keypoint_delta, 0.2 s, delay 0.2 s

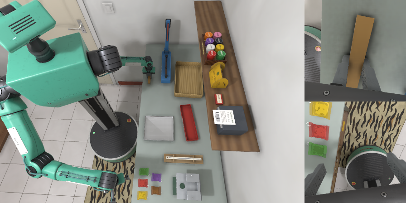R -236 1034 28, 0 100 0, -94 0 -35, 110. L -70 1217 913, 0 100 -1, 100 0 -6, 22. Base. Camera 1229, -3 88 47, 100 4 0

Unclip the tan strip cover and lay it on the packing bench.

R500500500 L500501500518499500482500502 B500500500
